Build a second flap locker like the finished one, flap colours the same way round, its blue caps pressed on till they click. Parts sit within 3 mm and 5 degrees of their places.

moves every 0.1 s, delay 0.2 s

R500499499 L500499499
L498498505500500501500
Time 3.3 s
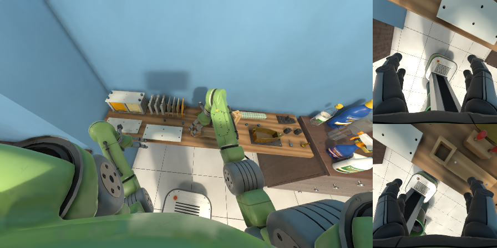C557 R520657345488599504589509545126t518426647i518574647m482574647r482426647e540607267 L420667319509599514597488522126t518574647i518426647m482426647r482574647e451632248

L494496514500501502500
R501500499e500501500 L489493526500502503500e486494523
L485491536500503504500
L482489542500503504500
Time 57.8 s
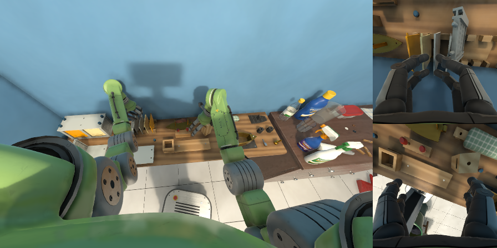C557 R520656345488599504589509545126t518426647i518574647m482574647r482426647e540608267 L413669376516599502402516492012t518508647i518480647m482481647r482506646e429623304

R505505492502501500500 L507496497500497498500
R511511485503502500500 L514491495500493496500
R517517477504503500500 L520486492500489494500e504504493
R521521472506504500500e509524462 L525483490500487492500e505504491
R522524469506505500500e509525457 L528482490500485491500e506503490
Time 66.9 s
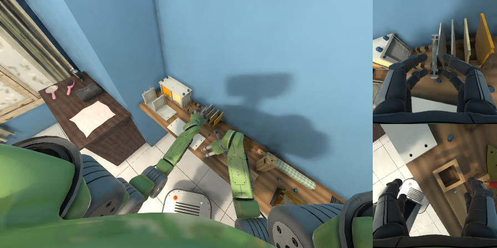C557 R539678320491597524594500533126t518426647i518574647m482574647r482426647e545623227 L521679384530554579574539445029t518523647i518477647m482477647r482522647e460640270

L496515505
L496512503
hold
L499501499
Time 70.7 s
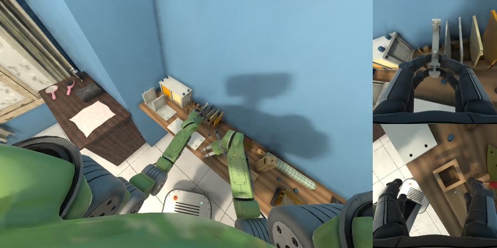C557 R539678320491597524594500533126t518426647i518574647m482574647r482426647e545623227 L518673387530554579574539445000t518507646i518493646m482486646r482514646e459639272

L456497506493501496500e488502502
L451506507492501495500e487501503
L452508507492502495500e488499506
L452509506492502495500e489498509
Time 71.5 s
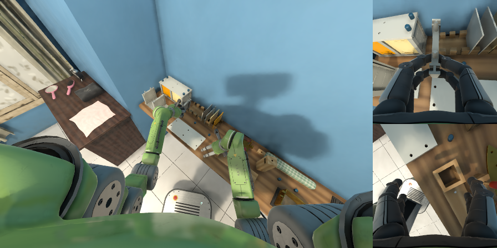C557 R539678320491597524594500533126t518426647i518574647m482574647r482426647e545623227 L485671393539565565575519436000t518507646i518493646m482486646r482514646e451638275

L453508507492502496500e484492523
L462506505494501497500
L473504503496500498500
L487501501498500499500
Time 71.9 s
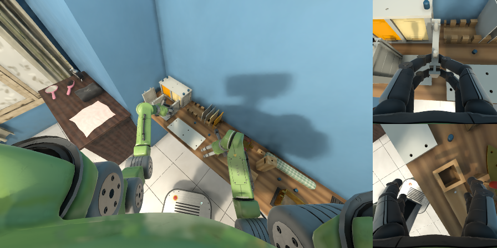C557 R539678320491597524594500533126t518426647i518574647m482574647r482426647e545623227 L465676396545569556574506433000t518507646i518493646m482486646r482514646e445635284

L497499499
hold
L501499498500500500500
hold
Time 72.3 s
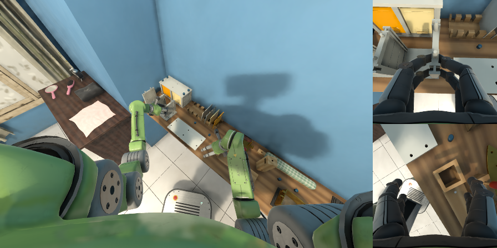C557 R539677320491597524594500533126t518426647i518574647m482574647r482426647e546623227 L458677397547571553574501433000t518507646i518493646m482486646r482514646e442634287

hold
L500502500
L501506499
L501507499
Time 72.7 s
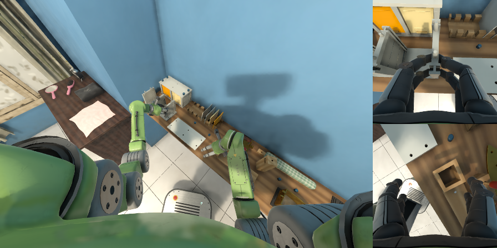C557 R539678320491597524594500533126t518426647i518574647m482574647r482426647e546623227 L458677397547571553574501432000t518507646i518493646m482486646r482514646e442634288

L501507499
L501507499
L501506499
L500504499
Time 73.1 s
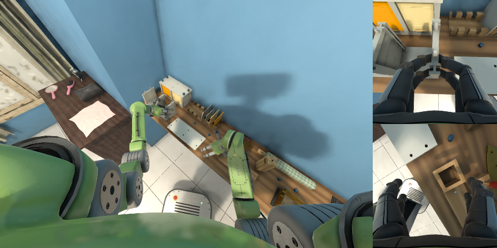C557 R539678320491597524594500533126t518426647i518574647m482574647r482426647e545623227 L458681397547571553574501432000t518507646i518493646m482486646r482514646e442634288

L500504498
hold
hold
R500488499 L501501499t500491496i500513494m500513495r500486495
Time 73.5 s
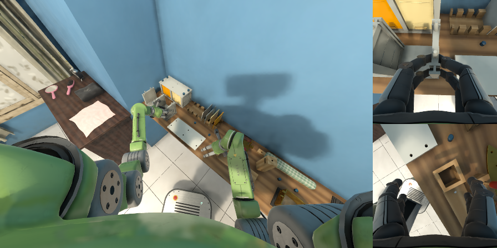C557 R539678320491597524594500533126t518426647i518574647m482574647r482426647e546623227 L458683397547571553574501432000t518507646i518493646m482486646r482514646e442634288

R500475499 L501500499t500499500i500501500m500501500r500499500
R500470499 L500493499t500501500i500499500m500499500r500501500
R500473500e500497506 L500484499t500502500i500499500m500499500r500502500
R500483500e500501505 L500472500t500502499i500499499m500499499r500502499
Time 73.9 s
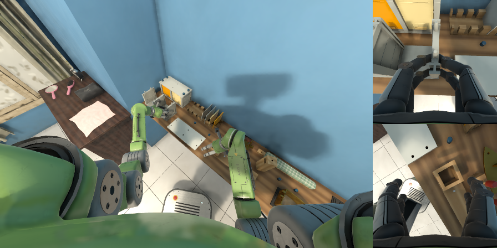C557 R539671320491597525594500533126t518426647i518574647m482574647r482426647e545621228 L458683397547571553574501432001t518508647i518492647m482485647r482515647e442634288

L501464499t500502499i500498499m500498499r500502499
R501499498 L504461498t500510500i500488499m500492500r500508500
L509463496498499500500t500514500i500485499m500492500r500509500
L520469494496499499500t500512500i500486500m500495501r500506501
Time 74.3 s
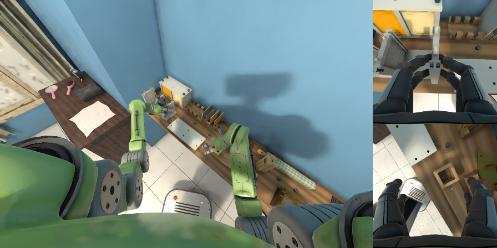C557 R539665320491597524594500533126t518426647i518574647m482574647r482426647e546621228 L458671397547571553574501433007t518512646i518489646m482483646r482518646e442633287

L531478491493498498500t500504500i500495500m500499500r500501500
L539486489491498498500t500499500i500501501m500502500r500497500e512497502
L541491488491498499500r500497500e513498502
L534494490493498499500m500501500e511498503
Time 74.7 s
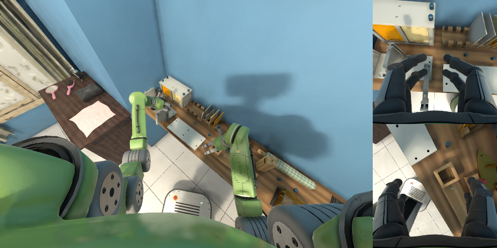C557 R539665320491597524594500533126t518426647i518574647m482574647r482426647e546621229 L468660394547574549576495435032t518524646i518476646m482477647r482524646e446630289

L523495493495498499500e508497503
L512497495497499499500e504498502
Le501499502
hold
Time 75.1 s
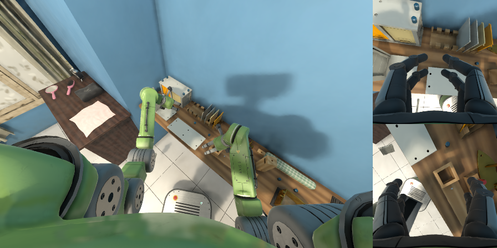C557 R539665320491597524594500533126t518426647i518574647m482574647r482426647e545621229 L481658390546578543578488438028t518522646i518478647m482478647r482522646e449630289

hold
hold
hold
hold
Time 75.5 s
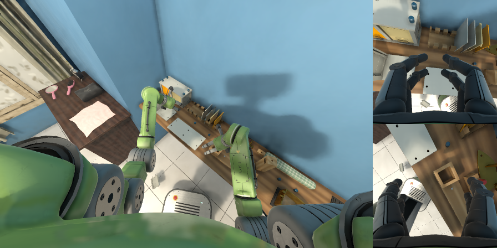C557 R539665320491597524594500533126t518426647i518574647m482574647r482426647e545621229 L481657390546578543578488438028t518522646i518478647m482478647r482522646e450630289

hold
B501501499
B502502497
B503503495
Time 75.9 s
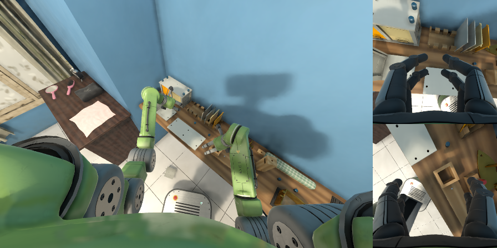C557 R539665320491597524594500533126t518426647i518574647m482574647r482426647e545621229 L481657390546578543577488438028t518522646i518478647m482478647r482522646e449630289

B504503494
B504504493
B505505492
L500499499 B506506490
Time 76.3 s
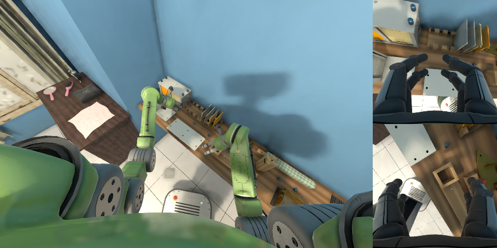C557 R539665320491597524594500533126t518426647i518574647m482574647r482426647e545621229 L481657390546578543577488438028t518522646i518478647m482478647r482522646e450630290

B507506489
B507506489
B507507488
B507507487
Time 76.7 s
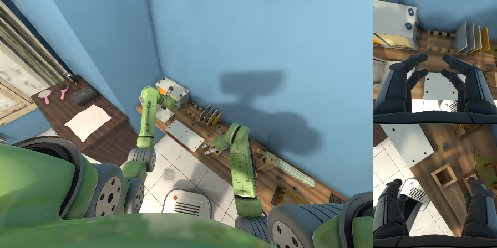C557 R539665320491597524594500533126t518426647i518574647m482574647r482426647e545621229 L481657390546578543578488438028t518522646i518478647m482478647r482522646e449630289

B508507487
B508507488
B508507488
B507507488
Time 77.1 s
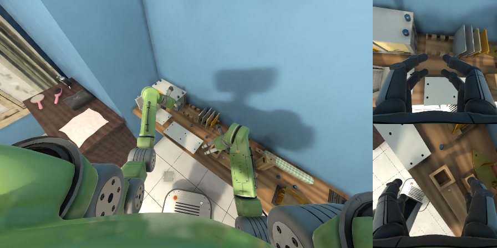C557 R539665320491597524594500533126t518426647i518574647m482574647r482426647e545621229 L481657390546578543578488438028t518522646i518478647m482478647r482522646e450630290

B507506489
B506506489
B506506490
B505505491
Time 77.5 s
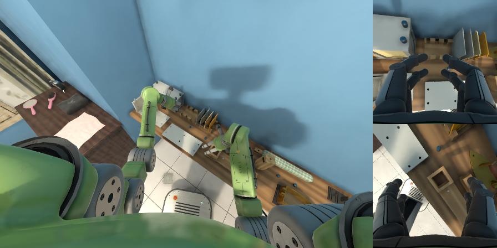C557 R539665320491597524594500533126t518426647i518574647m482574647r482426647e545621229 L481658390546578543578488438028t518522646i518478647m482478647r482522646e450630289

B505504493
B504503494
B503503495
hold
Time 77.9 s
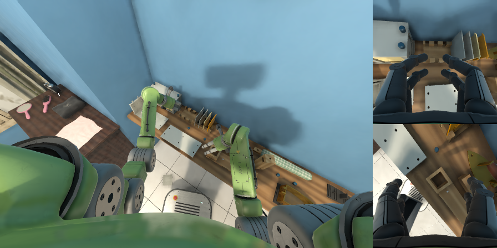C557 R539665320491597524594500533126t518426647i518574647m482574647r482426647e546621229 L481658390546578543578488438028t518522646i518478647m482478647r482522646e450630289

B501501499
hold
hold
B500500499
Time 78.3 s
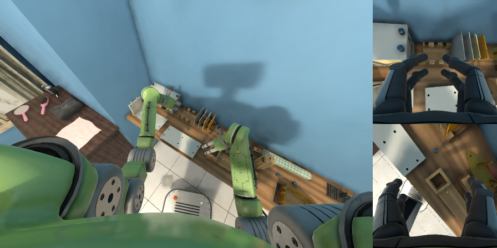C557 R539665319491597524594500533126t518426647i518574647m482574647r482426647e545621228 L481658390546578542578488438028t518522646i518478647m482478647r482522646e450630289

B501501498
B501501498
B501501498
B501502497
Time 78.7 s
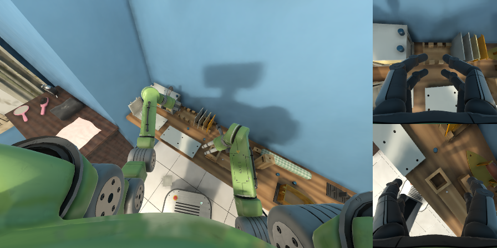C557 R539665320491597524594500533126t518426647i518574647m482574647r482426647e545621229 L481657390546578543578488438028t518522646i518478647m482478647r482522646e449630289

B502502497
B503502497
B503502496
B502503495
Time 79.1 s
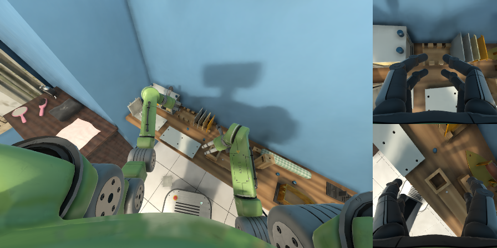C557 R539665320491597524594500533126t518426647i518574647m482574647r482426647e545621229 L481657390546578543578488438028t518522646i518478647m482478647r482522646e450630289

B502503495
B503503496
B503502495
B503503495
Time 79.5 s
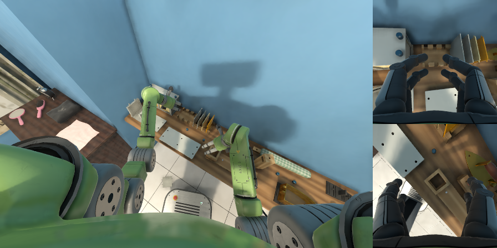C557 R539665320491597524594500533126t518426647i518574647m482574647r482426647e545621229 L481658390546578543578488438028t518522646i518478647m482478647r482522646e449630289

B504503494
B504503494
B504503494
B504504494
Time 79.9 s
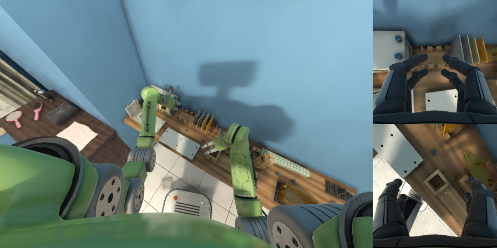C557 R539665320491597524594500533126t518426647i518574647m482574647r482426647e545621229 L481657390546578543578488438028t518522646i518478647m482478647r482522646e450630290

B504504494
B503504494
B503504493
B504504493
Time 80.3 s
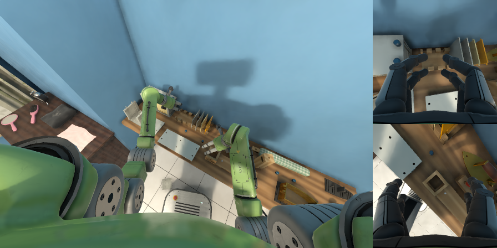C557 R539665320491597524594500533126t518426647i518574647m482574647r482426647e545621229 L481657390546578543578488438028t518522646i518478647m482478647r482522646e449630289

B505503493
B504503494
B504504494
B504504494
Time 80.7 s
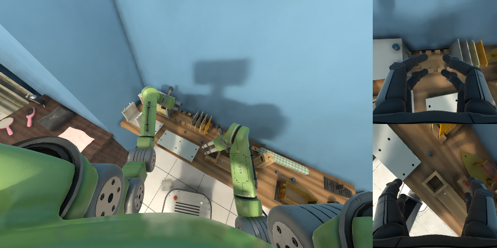C557 R539665320491597524594500533126t518426647i518574647m482574647r482426647e545621229 L481657390546578543578488438028t518522646i518478647m482478647r482522646e450630290

B504504493
B503503494
B503503494
B504503494
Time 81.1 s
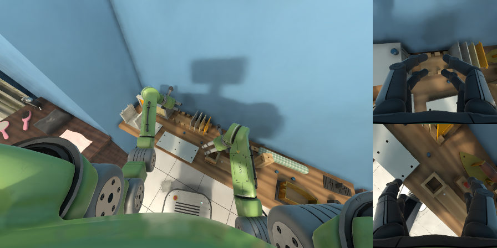C557 R539665320491597524594500533126t518426647i518574647m482574647r482426647e545621229 L481658390546578543578488438028t518522646i518478647m482478647r482522646e450630289

B504504494
B503503495
B503503495
B503503495
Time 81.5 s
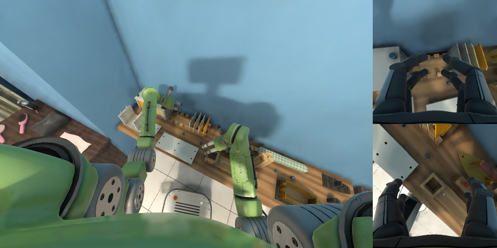C557 R539665320491597524594500533126t518426647i518574647m482574647r482426647e545621229 L481657390546578543578488438028t518522646i518478647m482478647r482522646e449630289

B503503495
B502502496
B502502497
B502502497
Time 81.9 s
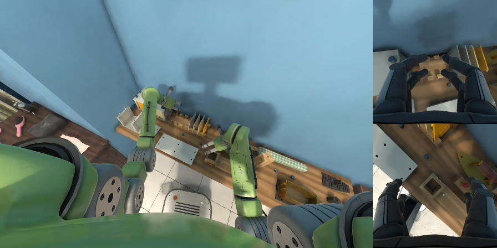C557 R539665320491597524594500533126t518426647i518574647m482574647r482426647e545621229 L481657390546578543578488438028t518522646i518478647m482478647r482522646e450630289

B502502497
B502501497
B502501498
B501501498
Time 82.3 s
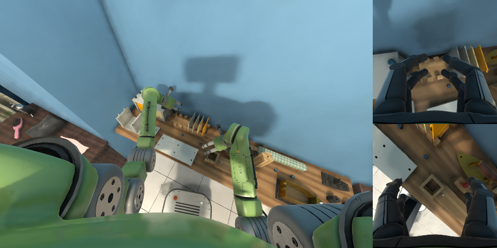C557 R539665320491597524594500533126t518426647i518574647m482574647r482426647e545621229 L481657390546578543578488438028t518522646i518478647m482478647r482522646e450630289

hold
hold
hold
B501501498
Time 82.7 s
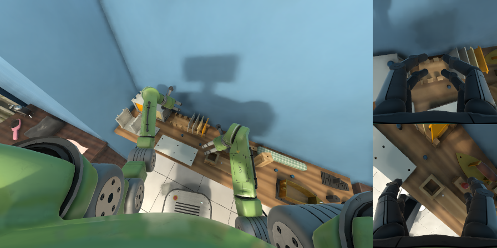C557 R539665319491597524594500533126t518426647i518574647m482574647r482426647e545621228 L481658390546578542578488438028t518522646i518478647m482478647r482522646e449630289

B503503495
B504503494
hold
hold
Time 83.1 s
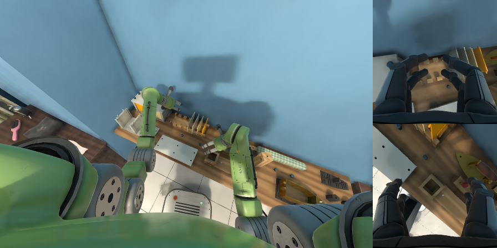C557 R539665320491597524594500533126t518426647i518574647m482574647r482426647e545621230 L481657390546578543578488438028t518522646i518478647m482478647r482522646e449630290

hold
hold
L508502495499499500500
L517508494497499499500
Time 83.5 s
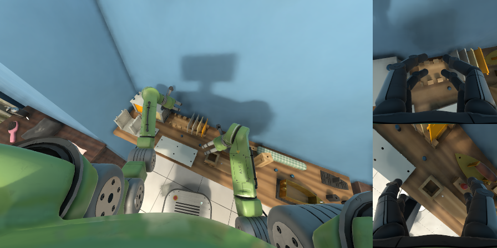C557 R539665319491597524594500533126t518426647i518574647m482574647r482426647e545621228 L481658390546578542577488438028t518522646i518478647m482478647r482522646e450630288

L526514492494498499500
L532518491493498499500
L536519489492498498500
L535518488492498498500
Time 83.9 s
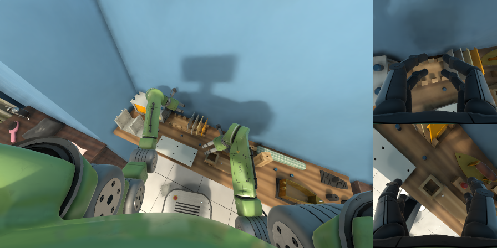C557 R539665320491597524594500533126t518426647i518574647m482574647r482426647e545621229 L488661388546579540579484440028t518522646i518478647m482478647r482522646e452630289

L528513489494498499500
L520509492496498499500
L511505495
hold
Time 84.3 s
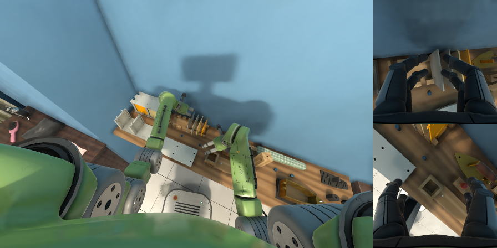C557 R539665320491597524594500533126t518426647i518574647m482574647r482426647e545621229 L503669383546583532580476445028t518522646i518478647m482478647r482522646e457630288

hold
hold
Li500508499m500507499r500501500
hold
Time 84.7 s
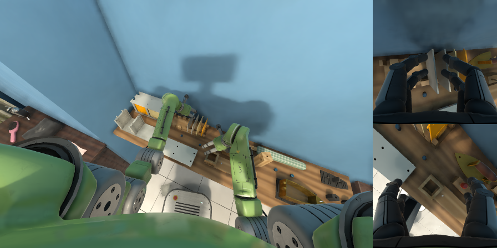C557 R539665320491597524594500533126t518426647i518574647m482574647r482426647e545621229 L505670382547583531580475446028t518522646i518478647m482478647r482522646e457630288

Li500508499m500507499
Li500508498m500507499
Li500507498m500507499
Li500507498m500507498
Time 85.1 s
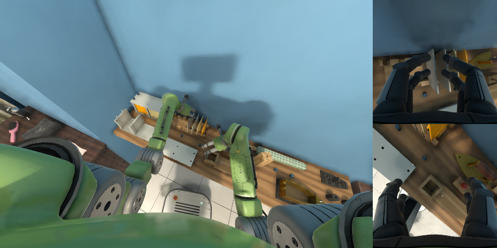C557 R539665320491597524594500533126t518426647i518574647m482574647r482426647e545621229 L505670382547583531580475446021t518522646i518485646m482484646r482523646e457630288

Li500507498m500507498
Li500506498m500507498
Li500504499
hold
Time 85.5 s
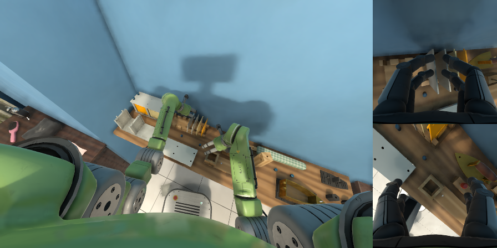C557 R539665320491597524594500533126t518426647i518574647m482574647r482426647e545621229 L505670382547583531580475446012t518522646i518494643m482493644r482523646e457630288

hold
L500503499
L499508499
L499514499
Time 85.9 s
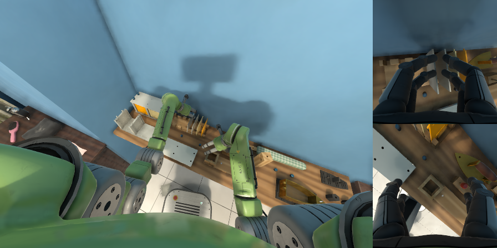C557 R539665320491597524594500533126t518426647i518574647m482574647r482426647e545621229 L505671382547583531580475446009t518522646i518497643m482497643r482523646e457630288

L499517499
L500519499
L500518499
L500515499
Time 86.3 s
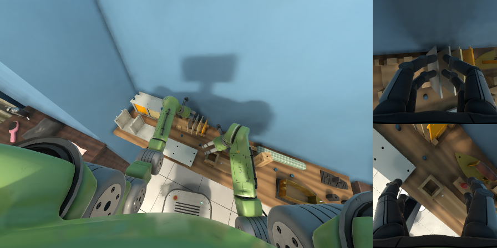C557 R539665320491597524594500533126t518426647i518574647m482574647r482426647e545621229 L505678382547583531580475446009t518522646i518497643m482497643r482523646e457631288

L499511499
hold
L500501499
hold
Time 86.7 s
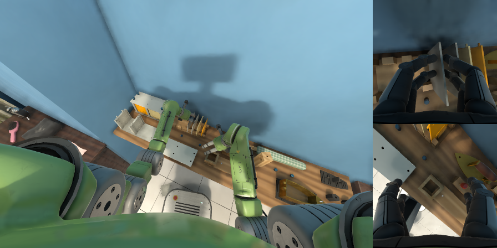C557 R539665320491597524594500533126t518426647i518574647m482574647r482426647e545621229 L504683382547583531580475446009t518522646i518497643m482497643r482523646e457632288

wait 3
Lt500491501i500504498m500504498r500495501
hold
Li500503498m500503498r500495501
Lt500494499i500502498m500503497r500493499
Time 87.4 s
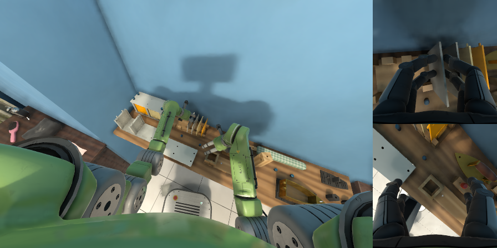C557 R539665320491597524594500533126t518426647i518574647m482574647r482426647e545621229 L505683382547583531580475446003t518518647i518499642m482499642r482521647e457632288

Lt500492497i500503497m500504496
Lt501490496i500504497m500506496
Lt501489495i500505496m500507495r500496499
Li500507496m500508496r500494499
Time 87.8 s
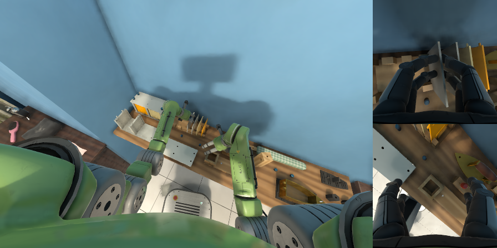C557 R539665320491597524594500533126t518426647i518574647m482574647r482426647e545621229 L505683382547583531580475446000t518514647i518499641m482499641r482515647e457632288

Lt500489495i500508496m500507497r500493499
hold
hold
hold
L500489499
